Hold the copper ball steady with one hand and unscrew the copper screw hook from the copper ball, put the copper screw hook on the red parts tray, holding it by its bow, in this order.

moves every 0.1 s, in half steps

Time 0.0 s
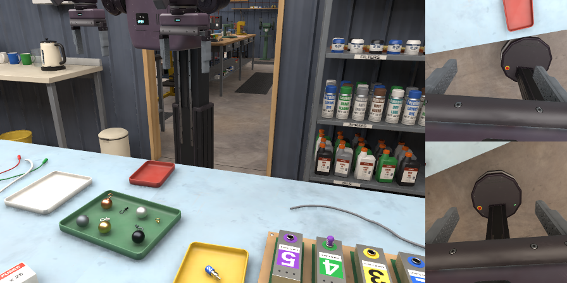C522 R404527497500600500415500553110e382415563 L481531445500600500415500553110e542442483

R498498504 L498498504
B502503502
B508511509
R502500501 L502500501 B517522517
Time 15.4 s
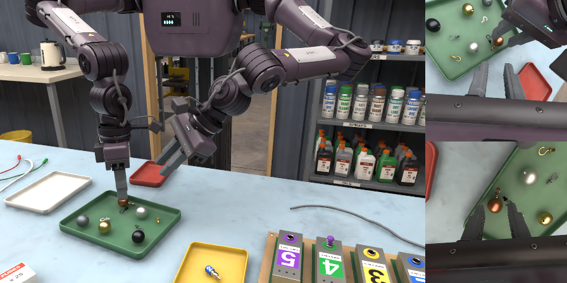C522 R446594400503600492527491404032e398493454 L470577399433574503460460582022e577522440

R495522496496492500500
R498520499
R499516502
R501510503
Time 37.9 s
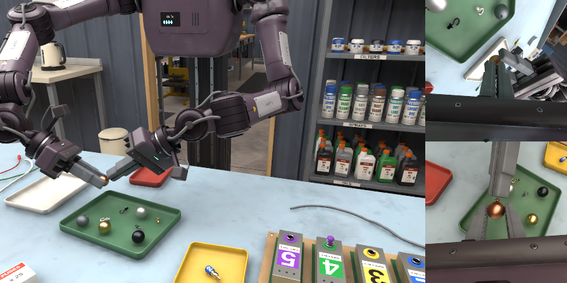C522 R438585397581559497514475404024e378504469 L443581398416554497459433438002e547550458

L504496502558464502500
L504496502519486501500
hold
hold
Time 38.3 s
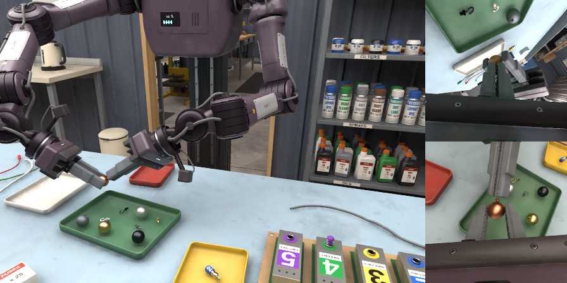C522 R438585397581559497514475404024e378504469 L443581398416554496468444424002e544552461

L501498503500500500500
hold
hold
hold
L504496502498502499516
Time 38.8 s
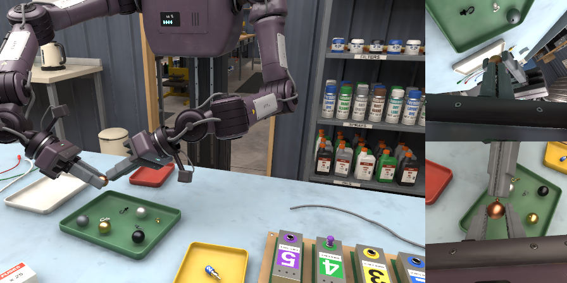C522 R438585397581559497514475404024e378504469 L442582398416554496468445423002e544552461

hold
hold
hold
hold
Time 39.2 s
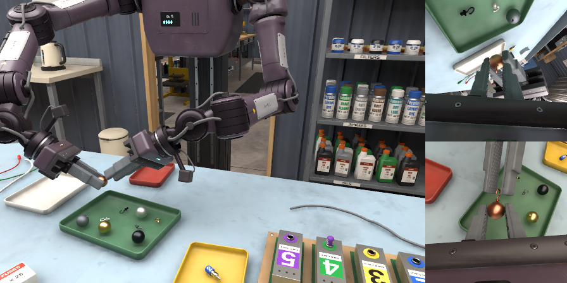C522 R438585397580559497514475404024e378504470 L443581398416554497467444423018e544552460

hold
L499498502496502500500
L501498503464522498500
L501498503425548498500
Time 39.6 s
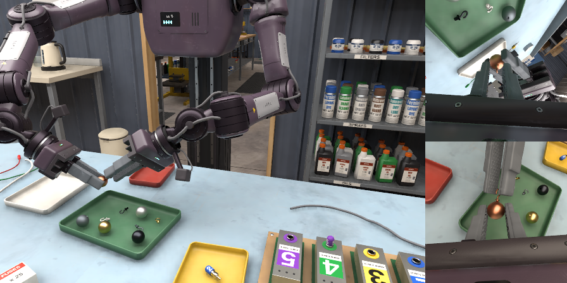C522 R438585397580559497514475404024e378504470 L443581398416554496458432440018e546551460

L502496501405562496500
L502498501400564496500
L502498501402562497500
L501498503400562496500
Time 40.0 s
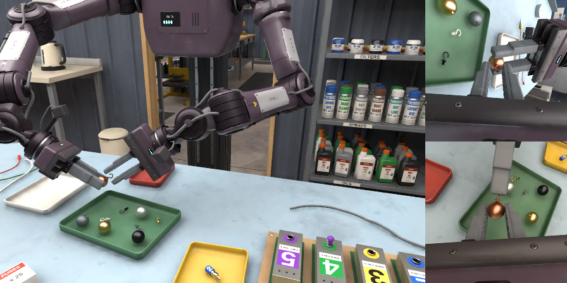C522 R438585397580559497514475404024e378504470 L443581398416554497447419524018e553547454

L501498503400564496500
L501498503400564496500
L501498503400562496500
L499500502400564496500
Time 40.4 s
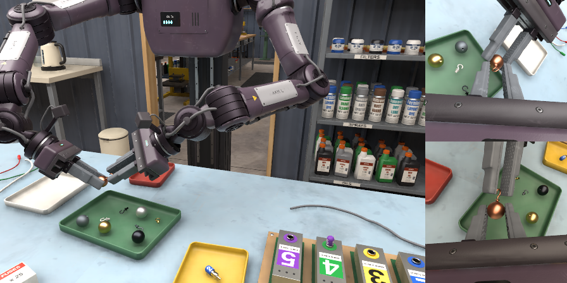C522 R438585397580559497514475404024e378504470 L443581398416554496475468591018e559541448

L499500502401564494500
L501498503401562494500
L501498503400562496500
L501498503400564496500
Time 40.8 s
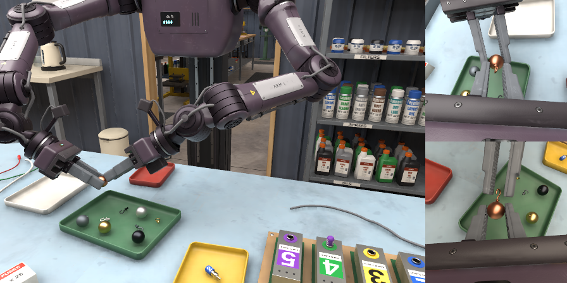C522 R438585397580559497514475404024e378504470 L443582398416555496522540589018e563535442

L501498503402564497500
L499498502402564497500
L498500504400562496500
L501500503400562496500
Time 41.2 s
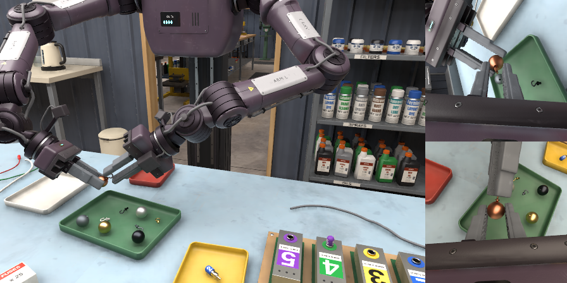C522 R438585397580559497514475404024e378504470 L442582398416554496553583520018e565529437

L501498503400564496500
L501498503400564496500
L499500502400564496500
L498498504402562497500
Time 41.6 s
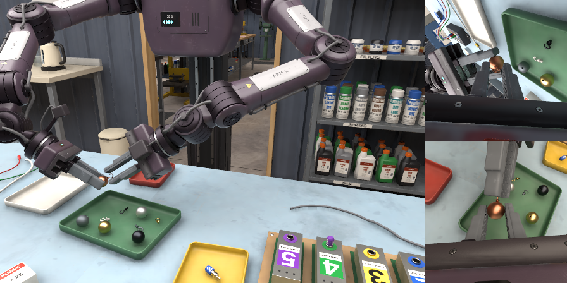C522 R438585397580559497514475404024e378504470 L442581398416554496543563436018e566523433

L501498503402562497500
L501500503400564496500
L499498502400564496500
L499498502400562496490
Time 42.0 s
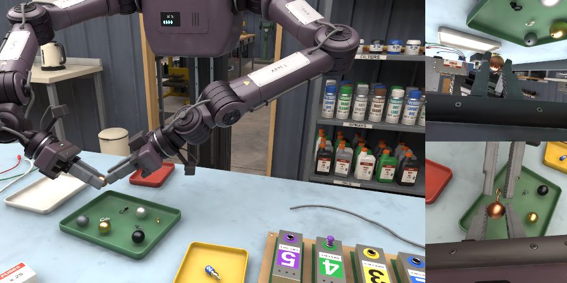C522 R438585397580559497514475404024e378504470 L442581397416554496502496400018e566517429

L500498504400564496500e489470478
L500500504405562496482
L501498503434542497500
L501500503475516498500
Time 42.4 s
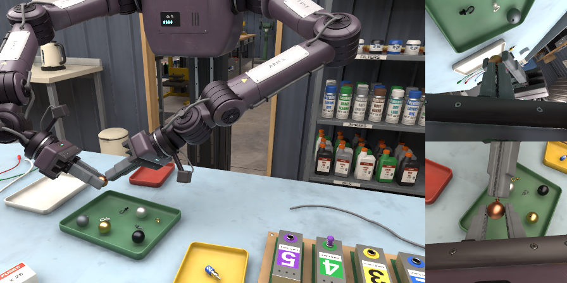C522 R438585397581559497514475404024e378504470 L442581398416554496467444424002e565511425

hold
L501498503503498499500
L501498503534478501500
L501498503574454504500
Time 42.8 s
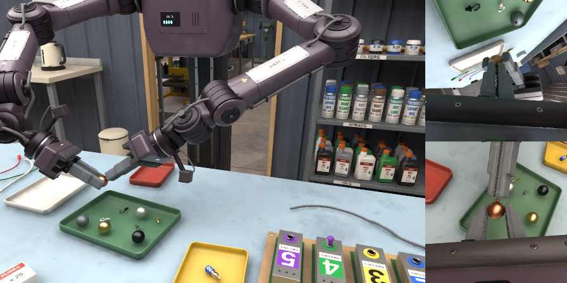C522 R438585397581559497514475404024e378504470 L442581398416554496477459412002e565512426

L501498503595440504500
L501498503598436503500
L501498503598436503500
L501498503599436506500
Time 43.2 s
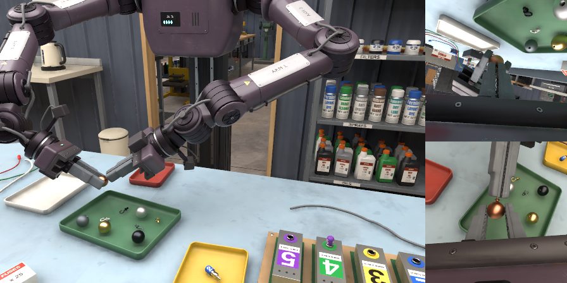C522 R438585397581559497514475404024e378504470 L442581398416554496524531408002e566518430

L501498503599438506500
L501498503598438503500
L501498503598438503500e495522513
L503498503600436504500
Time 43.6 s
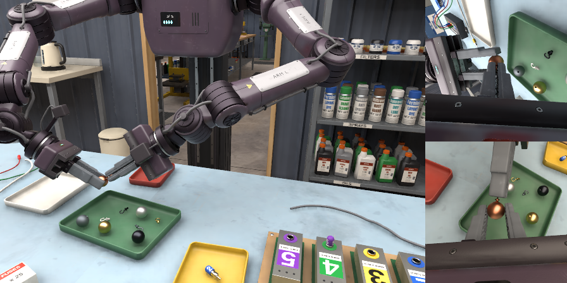C522 R438585397581559497514475404024e378504470 L442581398416554496553580473002e566524434

L503498503600436504500
L503498503600438504500
L501498503600438504500
L501498503598436503500
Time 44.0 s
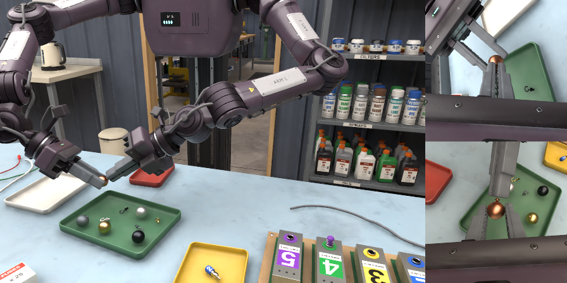C522 R438585397581559497514475404024e378504470 L442581398416554496542569558002e565530438

L503496503598436503500
L503496503599438506500
L503496503599438506500
L503496503600436504500
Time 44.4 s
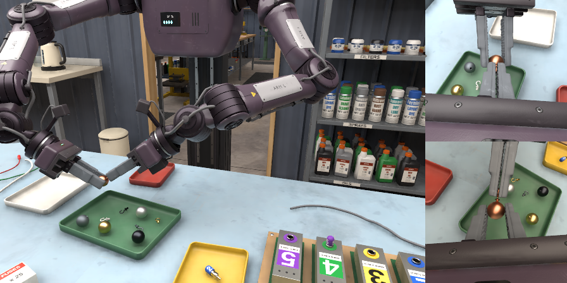C522 R438585397581559497514475404024e378504470 L443581398416554496499506600002e562537444

L502496501600438504500
L502496501599438506500
L504496502600436504500
L503498503598436503500
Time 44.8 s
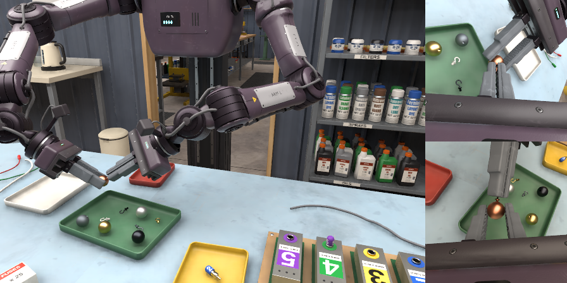C522 R438585397581559497514475404024e378504470 L443581398416555496457438566002e557543449

L504496502597438505500
L504496502599438506500
L504496502600436504500e471518518
L504496502600436504500
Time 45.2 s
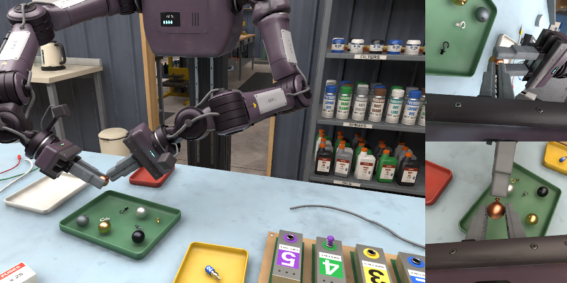C522 R438585397581559497514475404024e378504470 L443581398416554496447417482002e551548455

L504496502599438506500
L504496502595440504500
L504496502564458502500
L504496502525484502500
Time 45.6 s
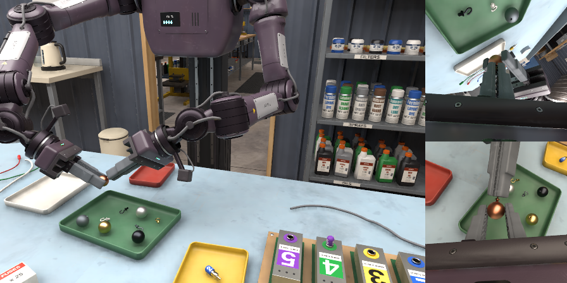C522 R438585397581559497514475404024e378504470 L443581398416554496467443424002e545552460

hold
hold
L501498503500500500500
L501498503
hold
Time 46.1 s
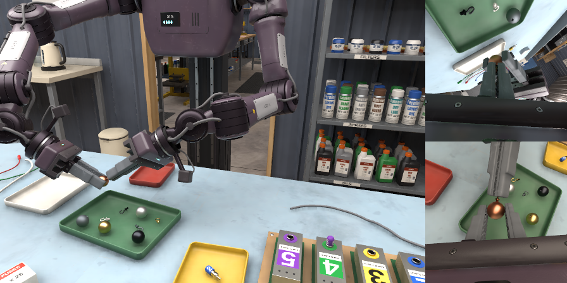C522 R438585397581559497514475404024e378504469 L442581398416554497468444423002e544552460

hold
L504496502498502499516
hold
hold
hold
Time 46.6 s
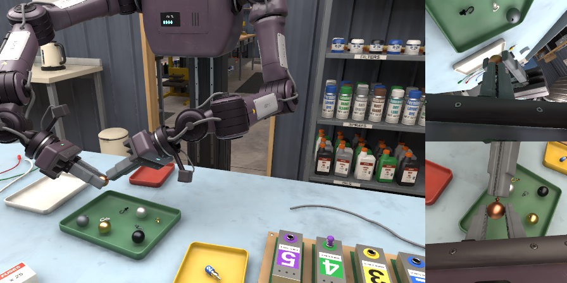C522 R438585397581559497514475404024e378504470 L442581398416554497467444424002e544552460

hold
L501498503
L499498502489506500500
L502498501453530498500
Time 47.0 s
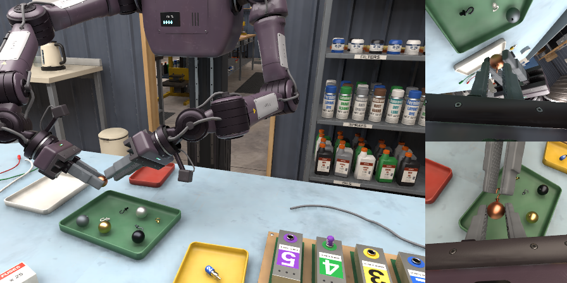C522 R438585397580559497514475404024e378504470 L443581398416554497466442426018e545552460

L502496501417552496500
L502496501402562497500
L501498503400564496500
L501500503400564496500
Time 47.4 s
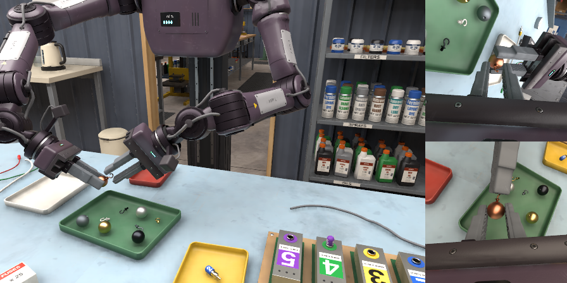C522 R438585397580559497514475404024e378504470 L443581398416554497446416498018e552548455

L501498503402562497500
L501498503400562496500
L499498502400564496500
L499498502400564496500
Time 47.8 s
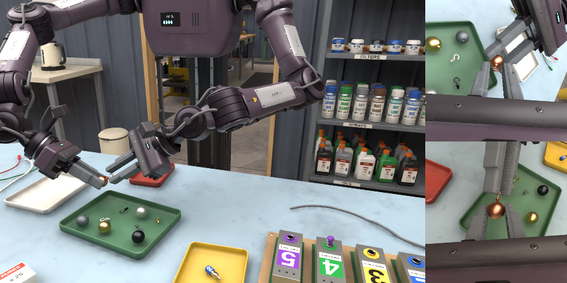C522 R438585397580559497514475404024e378504470 L443581398416554497463448577018e558542449

L501500503400562496500
L501500503400562496500
L501498503401562494500
L501498503400564496500
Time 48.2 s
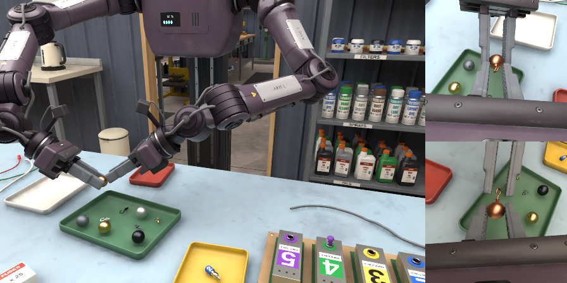C522 R438585397580559497514475404024e378504470 L443581398416555496508519598018e562536443

L499498502400564496500
L499498502400564496500
L501498503400562496500
L501498503402562497500
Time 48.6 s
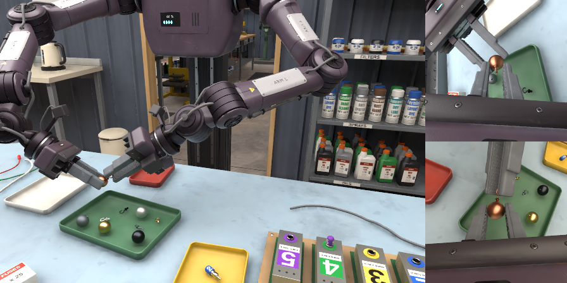C522 R438585397580559497514475404024e378504470 L442581398416554496547576545018e565530438

L501500503401562494500
L499498502400564496500
L499498502400564496500
L499498502400564496500
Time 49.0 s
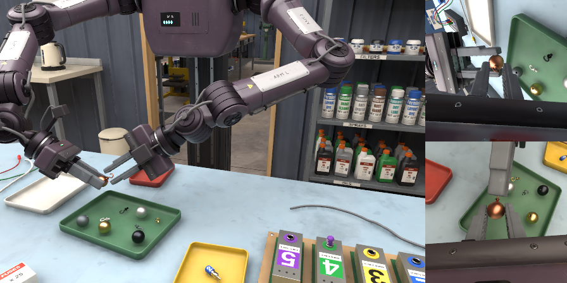C522 R438585397580559497514475404024e378504470 L442581398416554496551575458018e566524434

L500498504402564497500
L501500503402562497500
L499500502400562496500
L498498504400564496500
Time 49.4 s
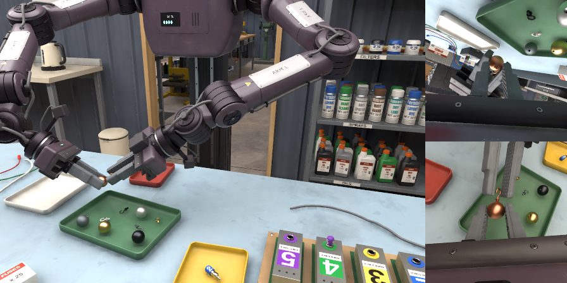C522 R438585397580559497514475404024e378504470 L442581398416554496517518403018e566518430

L500498504400564496490e490466477
L501500503400564496500
L499498502411558496482
L499498502447534498500
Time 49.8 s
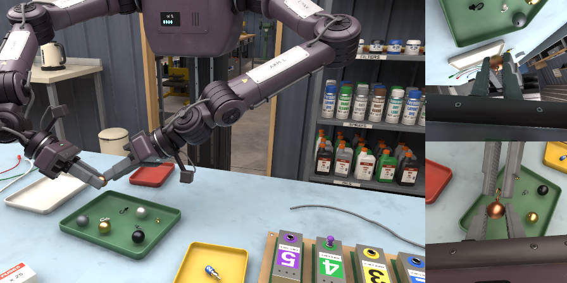C522 R438585397580559497514475404024e378504470 L442581398416554497471449419010e565511425

hold
hold
L501500503511494500500
L501500503547470502500
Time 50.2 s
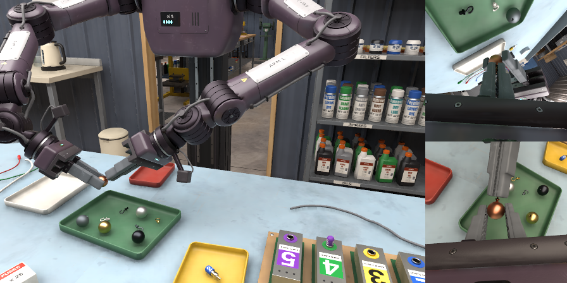C522 R438585397580559497514475404024e378504470 L442581398416554497469446422002e565511425

L501498503581448503500
L503498503596438503500
L503498503600436504500
L501500503600436504500
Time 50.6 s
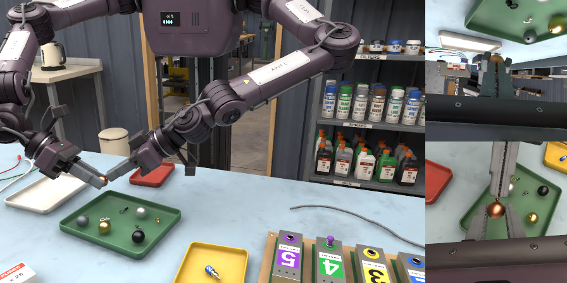C522 R438585397581559497514475404024e378504470 L442581398416554496510509401002e566517429

L501500503598438503500
L501498503598436503500
L503498503600436504500
L503498503600436504500
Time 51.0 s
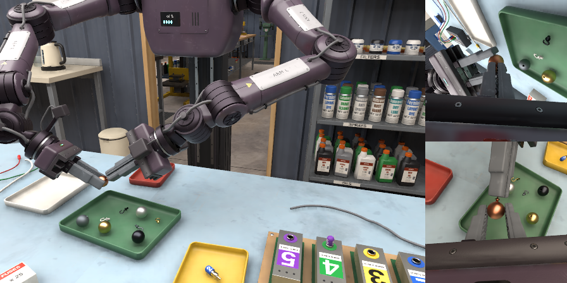C522 R438585397581559497514475404024e378504470 L442581398416554496548571448002e566523433

L503498503600438504500
L501498503600438504500
L501498503600436504500
L501496503598436503500
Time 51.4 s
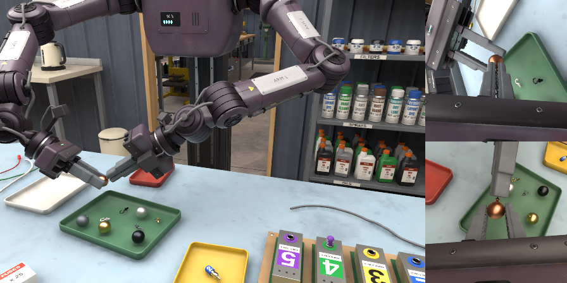C522 R438585397581559497514475404024e378504470 L442581397416554496550579535002e565529438

L503496503597438505500
L503496503599438506500
L503496503600436504500e485524515
L501496503600438504500
